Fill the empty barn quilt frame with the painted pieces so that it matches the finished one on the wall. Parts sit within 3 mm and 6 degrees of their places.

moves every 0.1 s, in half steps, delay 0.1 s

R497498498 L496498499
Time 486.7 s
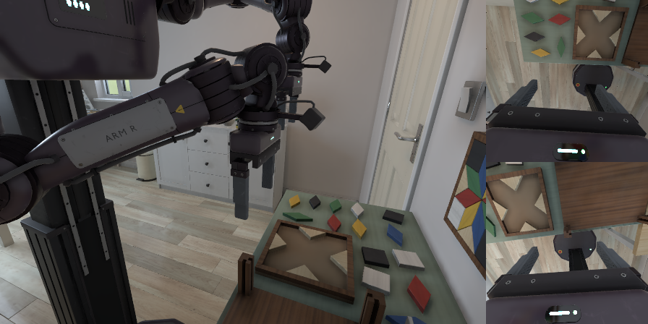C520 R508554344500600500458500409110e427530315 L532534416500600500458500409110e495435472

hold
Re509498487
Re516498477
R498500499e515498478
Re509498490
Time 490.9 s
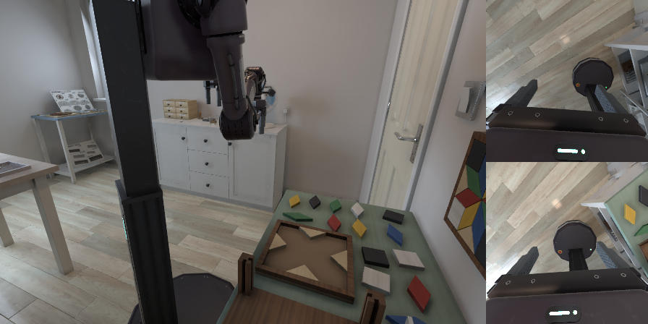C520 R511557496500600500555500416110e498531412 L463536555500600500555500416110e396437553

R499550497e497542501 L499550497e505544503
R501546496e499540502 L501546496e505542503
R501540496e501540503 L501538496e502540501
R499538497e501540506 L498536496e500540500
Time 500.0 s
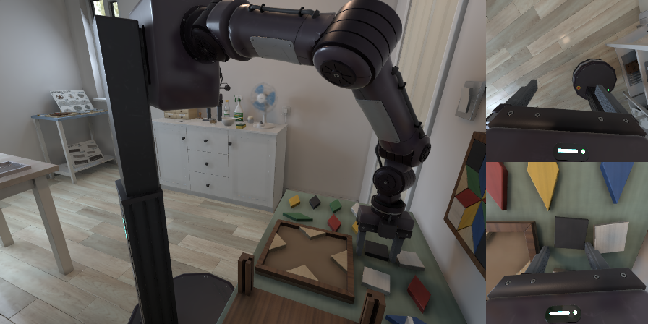C520 R587610372500600499596500471067e540491342 L463554555500600500555500416110e395456553

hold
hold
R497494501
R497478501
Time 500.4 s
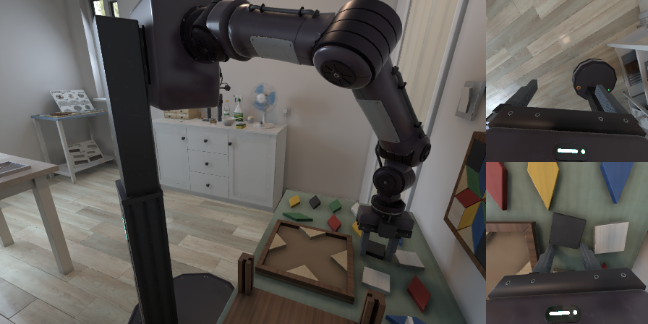C520 R587610372500600499596500471049e540491342 L463554555500600500555500416110e395456553

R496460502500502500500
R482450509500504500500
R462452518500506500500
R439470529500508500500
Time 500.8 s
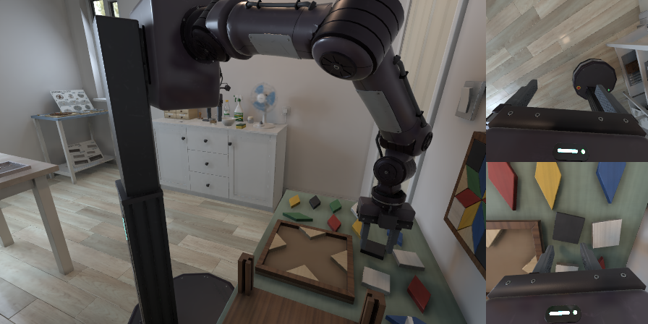C520 R586603373500600499595500470049e538487339 L464554555500600500555500416110e395456553

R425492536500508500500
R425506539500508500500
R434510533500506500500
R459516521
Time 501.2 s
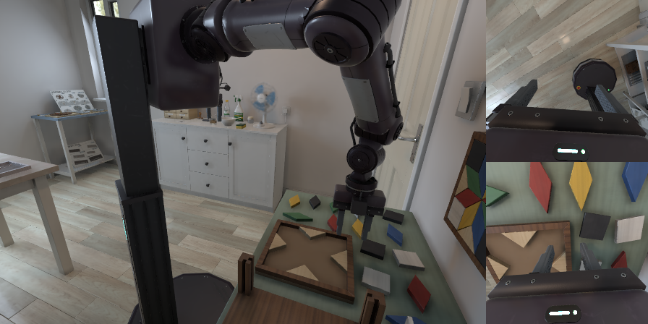C520 R571600381500600499593500464049e535483336 L463554555500600500555500416110e395456553

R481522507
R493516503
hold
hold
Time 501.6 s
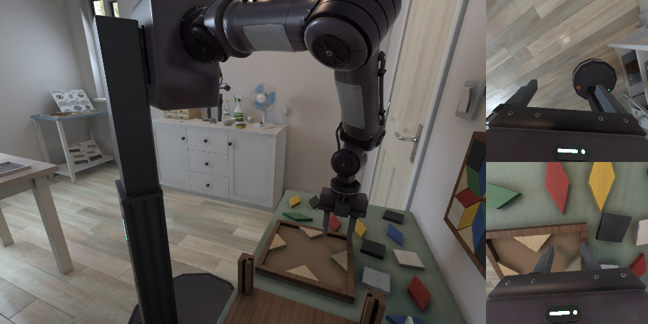C520 R566604384500600499593500463049e535485337 L463554555500600500555500416110e395456553

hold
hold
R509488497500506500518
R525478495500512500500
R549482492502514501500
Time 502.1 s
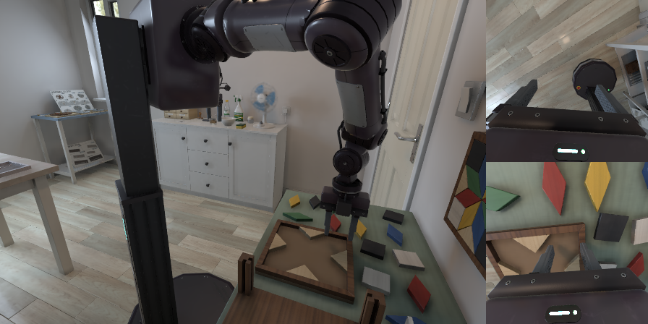C520 R567602383500600499592500460049e535485336 L463554555500600500555500416110e395456553

R570494489502516501500
R577504487500518500500
R573506489501518498500
R556508492501514498500
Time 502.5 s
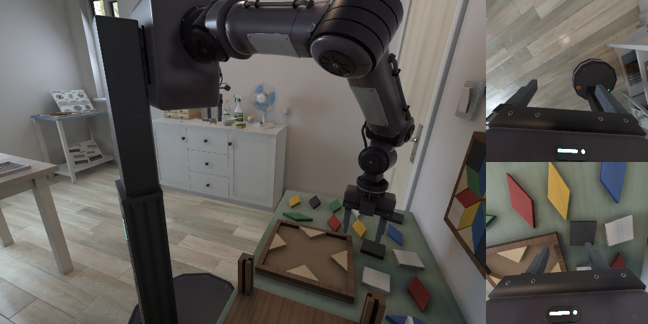C520 R583601381499600500586501449067e538487339 L463554555500600500555500416110e395456553

R539506492500510500500
R519502496
hold
hold
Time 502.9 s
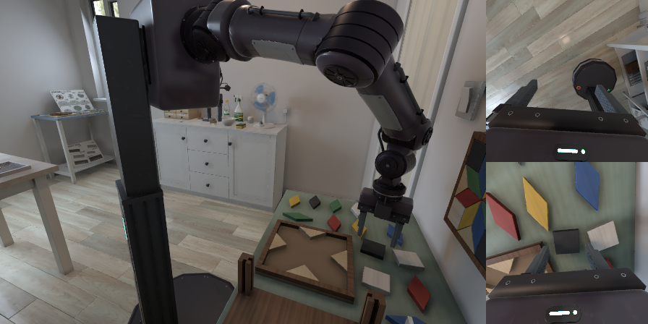C520 R590603380499600501583501444067e541491343 L463554555500600500555500416110e395456553

R498514499499500497500
R500530500
R500532500498500499500
R500524500
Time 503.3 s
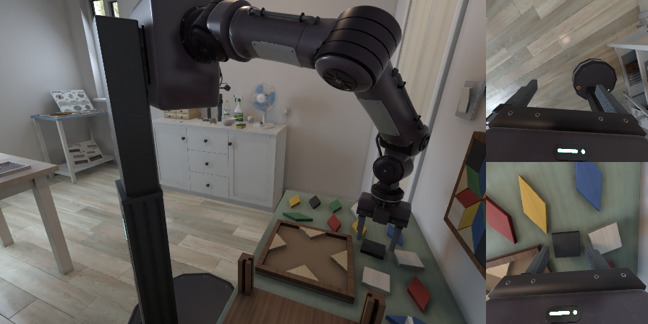C520 R590607380500600500583500444067e542492344 L463554555500600500555500416110e395456553

R499514502
R498504499
hold
R497498498500500500482
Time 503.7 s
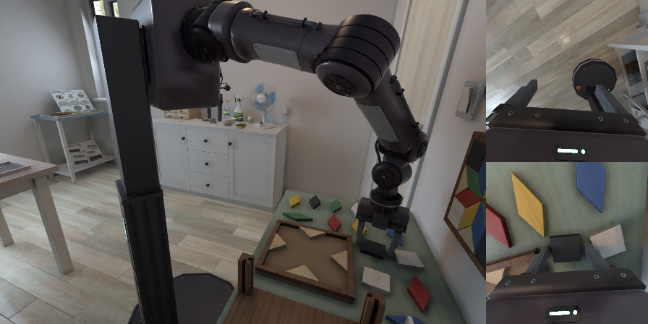C520 R591610380500600500583500444067e543494346 L463554555500600500555500416110e395456553

hold
hold
hold
hold
hold
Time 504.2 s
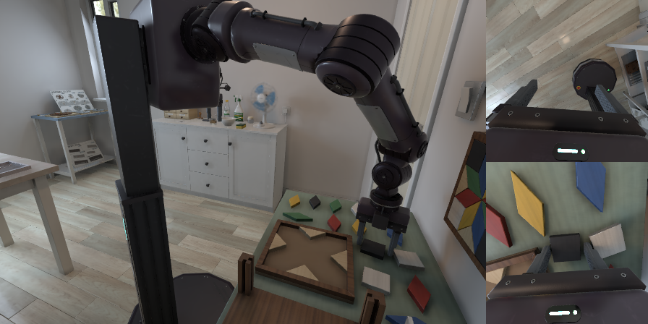C520 R590610380500600500583500444055e543494345 L463554555500600500555500416110e395456553

R497496501
R497478501
R496458499500498500495
R479448503501492498500
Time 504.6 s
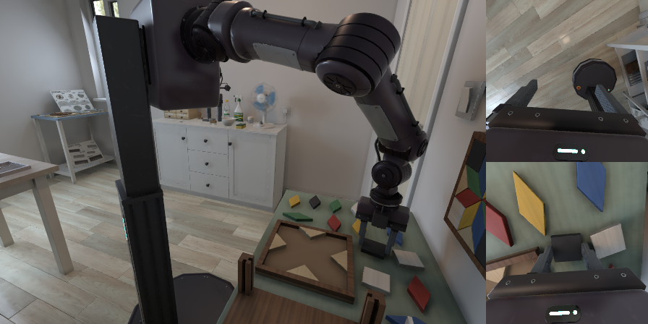C520 R590608380500600500583500444053e542494345 L463554555500600500555500416110e395456553

R455452506500486500500
R430472508500482500500
R416494511500480500500
R414506512500482500500
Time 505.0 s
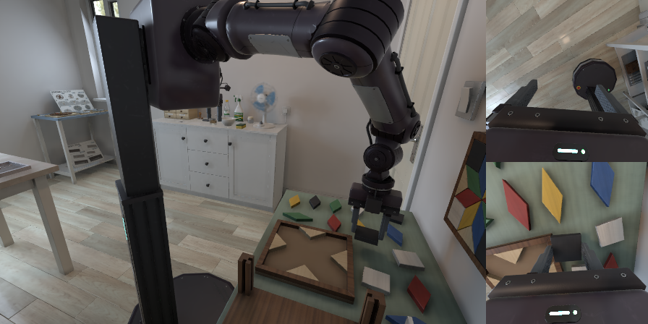C520 R582599381501600500588499452053e538486339 L463554555500600500555500416110e395456553

R426510510502484501500
R453516505502490501500
R477522502
R493516500
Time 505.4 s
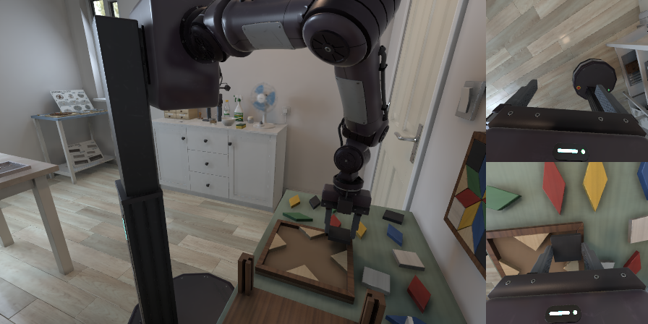C520 R566601383501600500593499462053e534484336 L463554555500600500555500416110e395456553

R498504499
hold
hold
R497500501
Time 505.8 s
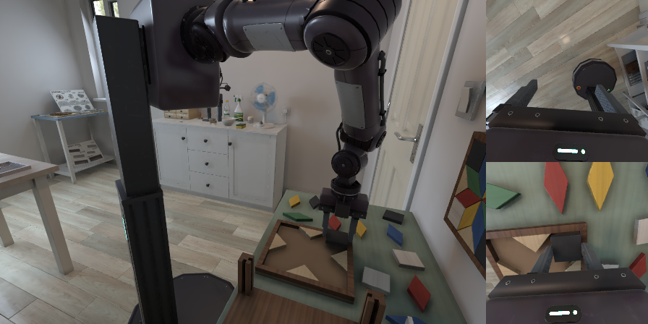C520 R566604383500600500593500462053e535484336 L463554555500600500555500416110e395455553

R497502501500498500500
R497504501
R498506499
R500506500
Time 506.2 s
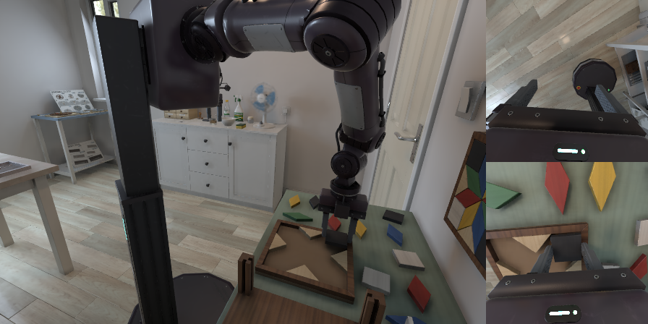C520 R565604383500600500593500463053e535485336 L463554555500600500555500416110e395456553

R500506500
R500506500
R498504499
hold
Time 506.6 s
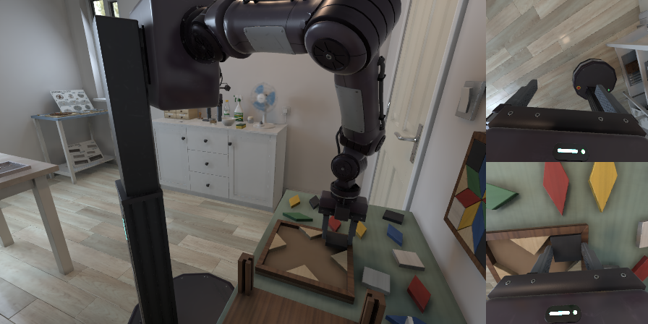C520 R566606383500600500593500463053e536486337 L463554555500600500555500416110e395456553

hold
hold
R498500499500500500510
R498500499500500500505
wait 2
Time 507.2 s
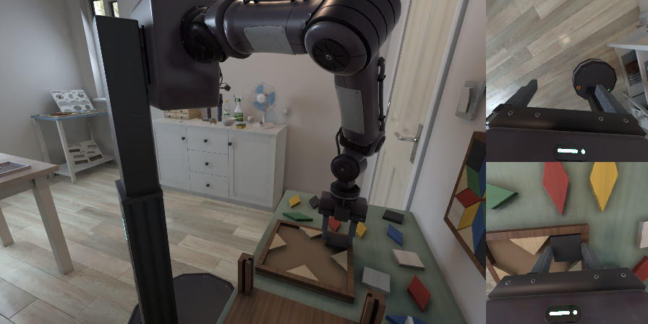C520 R566606383500600500593500463060e536486337 L463554555500600500555500416110e395456553

R499488497
R502472494500502500500
R508468477500504500509
R519478450500508500500
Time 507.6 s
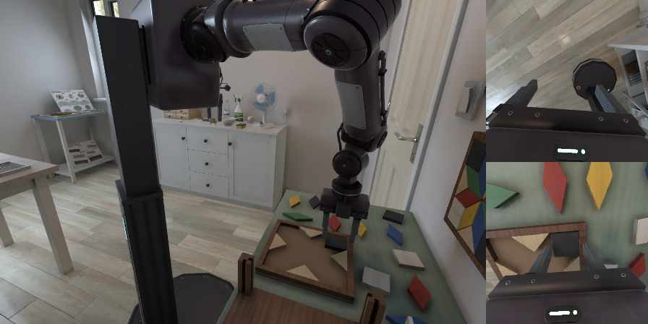C520 R566603382500600500593500462058e535484336 L463554555500600500555500416110e395456553

R528490427500510500500
R530498419500512500500
R529502421500512500500
R529506425500510500500
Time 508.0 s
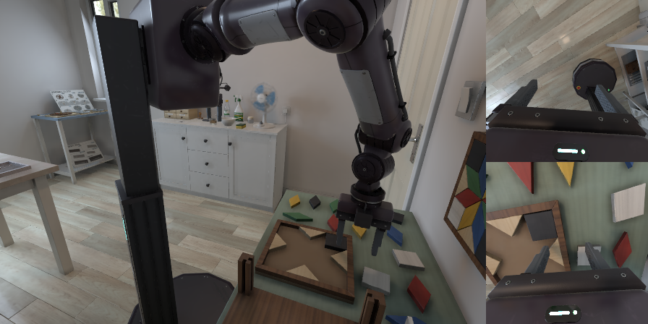C520 R573601367500600500589500455067e531479333 L463554555500600500555500416110e395456553

R523508438500508500500
R519506455500506500500
R510504471500504500500
hold
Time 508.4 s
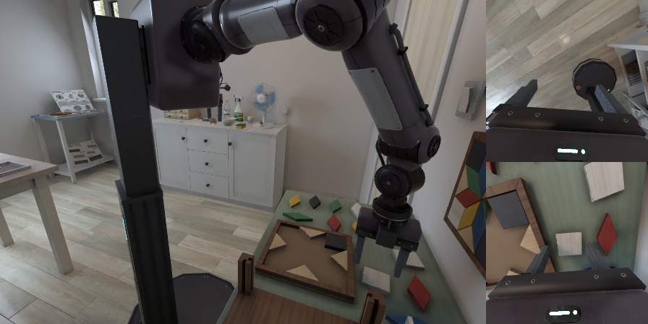C520 R578603355499600500587501450067e531479333 L463554555500600500555500416110e395456553

hold
hold
hold
R498514499
R498528499498500499500
